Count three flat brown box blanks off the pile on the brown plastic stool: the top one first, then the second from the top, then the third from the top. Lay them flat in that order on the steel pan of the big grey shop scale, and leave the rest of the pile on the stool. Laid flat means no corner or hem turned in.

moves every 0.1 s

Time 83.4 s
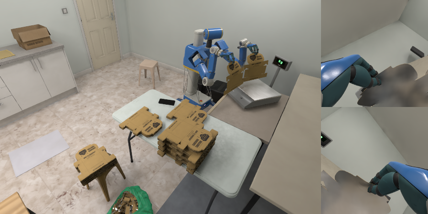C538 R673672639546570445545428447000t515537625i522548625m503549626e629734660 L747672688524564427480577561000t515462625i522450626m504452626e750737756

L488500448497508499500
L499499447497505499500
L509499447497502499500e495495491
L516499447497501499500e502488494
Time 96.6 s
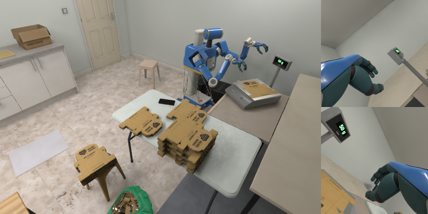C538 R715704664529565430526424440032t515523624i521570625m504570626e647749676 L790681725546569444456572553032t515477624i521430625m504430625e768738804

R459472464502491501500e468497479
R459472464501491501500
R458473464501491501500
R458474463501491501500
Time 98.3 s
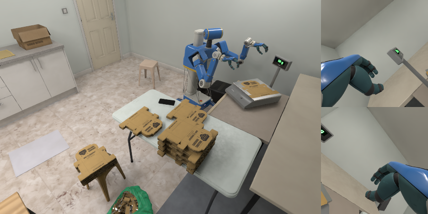C538 R679681632546569445545428447032t515523624i521570625m504570626e621744663 L790682725546569445455572553032t515477624i521430625m504430625e767738804

B482488501
B477484501
B471479500
B467476500
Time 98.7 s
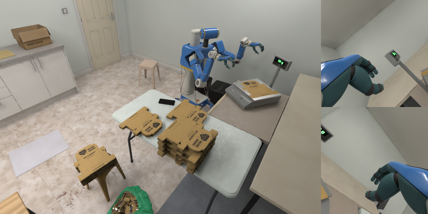C538 R667681636546569445545428447032t515523624i521570625m504570626e610744666 L778681729546569445455572553032t515477624i521430625m504430625e755738807

B461473501
B457470501
B453467501
B450464501
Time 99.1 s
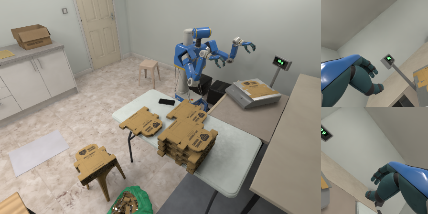C538 R645681641547569445545428447032t515523624i521570625m504570626e588744672 L756681735546569445455572553032t515477624i521430625m504430625e733738813

B448463501
B445461501
B443460500
B442459501
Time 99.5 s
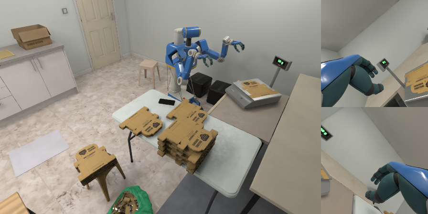C538 R617681648547569445545428447032t515523624i521570625m504570626e560744679 L727681742547569445455572553032t515477624i521430625m504430625e705738821

B442459501
B443459501
B443460501
B444461501
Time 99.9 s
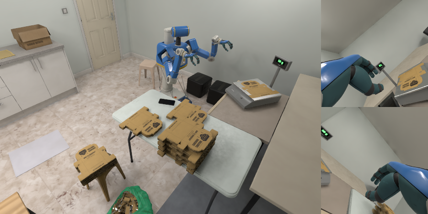C538 R587681656547569445545428448032t515523624i521570625m504570626e529744687 L697681750547569445455572553032t515477624i521430625m504430625e674738829

B447463501
B450464501
B453466500
B456469500
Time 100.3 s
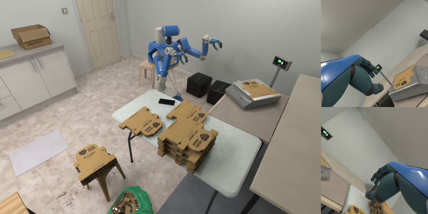C538 R560681663547569445545428448032t515523624i521570625m504570626e503744693 L670681757547569445455572552032t515477624i521430625m504430625e647738836

B460472501
B465475501
B471479500
B475482500
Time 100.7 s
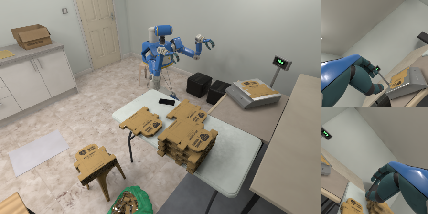C538 R543681667547569445545428448032t515523624i521570625m504570626e484744698 L652681761547569445455572552032t515477624i521430625m504430625e628738840

B481486501
B486490501
B492495500
hold
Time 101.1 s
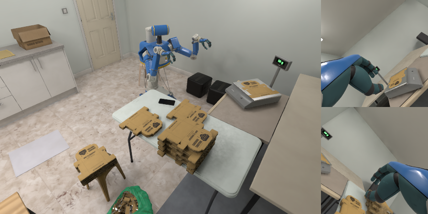C538 R533681669548569445545428448032t515523624i521570625m504570626e476744699 L643681764547569445455572552032t515477624i521430625m504430625e620738842

B500497500
B501494500
B500489500
B499485500
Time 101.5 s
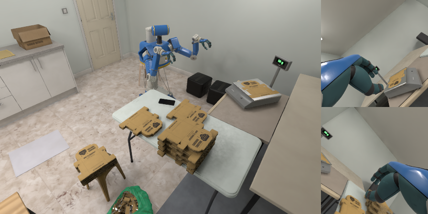C538 R533681668547569445545428448032t515523624i521570625m504570626e475744698 L643682763547569445455572552032t515477624i521430625m504430625e618738841

B499481500
B499478500
B499475500
B499471500
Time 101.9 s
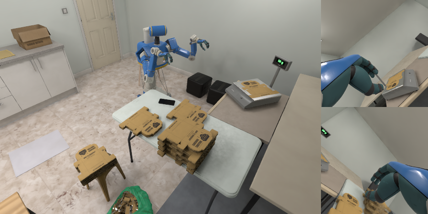C538 R525681662547569445545428448032t515523624i521570625m504570626e467744692 L634681756547569445455572552032t515477624i521430625m504430625e611738835

B499468500
B498464500
B498461499
B498457499
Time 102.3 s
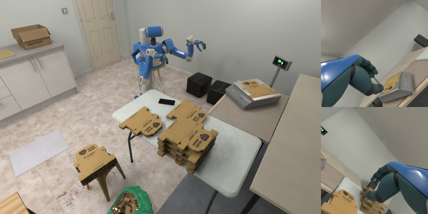C538 R512681652547569445545428448032t515523624i521570625m504570626e455744682 L622681747547569445455572552032t515477624i521430625m504430625e599738825

B498454500
B498451500
B498449500
B498445500
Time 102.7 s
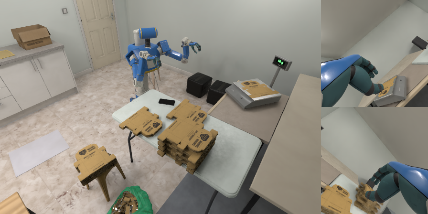C538 R496681638547569445545428448032t515523624i521570625m504570626e438744669 L605681733547569445455572552032t515477624i521430625m504430625e582738811

B497443500
B497440500
B497438500
B498437499
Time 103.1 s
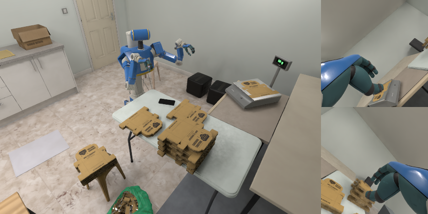C538 R475681622547569445545428448032t515523624i521570625m504570626e418744652 L585681717547569445455572552032t515477624i521430625m504430625e562738795

B497434499
B497432500
B497431500
B497429500
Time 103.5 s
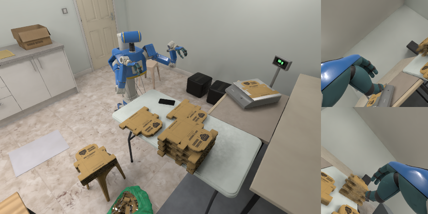C538 R452681603547569445545428448032t515523624i521570625m504570626e394744634 L562681698547569445455572552032t515477624i521430625m504430625e538738776

B497429500
B497428499
B497427499
B497426500
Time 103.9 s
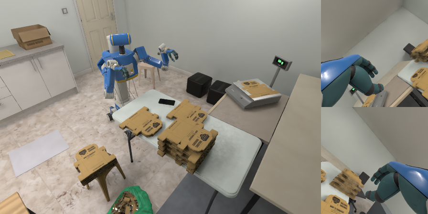C538 R426681583547569445545428448032t515523624i521570625m504570626e369744614 L536681677547569445455572552032t515477624i521430625m504430625e513738756

B497426500
B496425500
B496424500
B497425499
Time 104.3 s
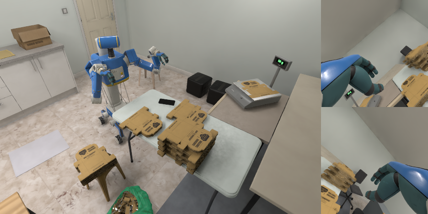C538 R400681563547569445545428448032t515523624i521570625m504570626e343744593 L510681657547569445455572552032t515477624i521430625m504430625e487738735

B497426499
B497427500
B497426500
B497427500
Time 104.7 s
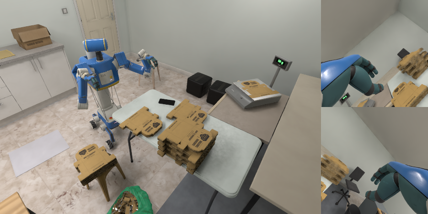C538 R374681542547569445545428448032t515523624i521570625m504570626e317744573 L485681636547569445455572553032t515477624i521430625m504430625e462738715

B497429500
B497431499
B497432499
B497433500
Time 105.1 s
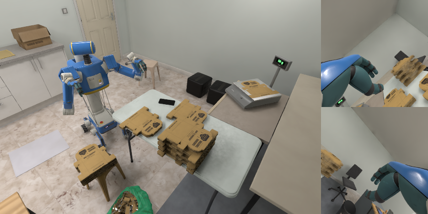C538 R350681523547569445545428447032t515523624i521570625m504570626e293744553 L460681616547569445455572553032t515477624i521430625m504430625e437738695

B497435500
B497437500
B497440500
B497442500
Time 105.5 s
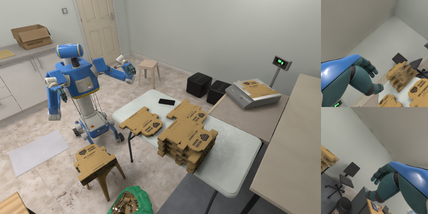C538 R327681505547569445545428447032t515523624i521570625m504570626e270744536 L438681599547569445455572553032t515477624i521430625m504430625e415738678

B498445499
B498447499
B498450500
B498453500
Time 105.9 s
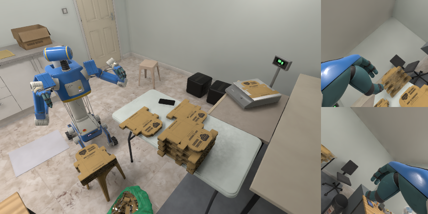C538 R309681490547569445545428447032t515523624i521570625m504570626e252744521 L419681584547569445455572553032t515477624i521430625m504430625e397738663

B498456500
B498459500
B498462500
B499465500
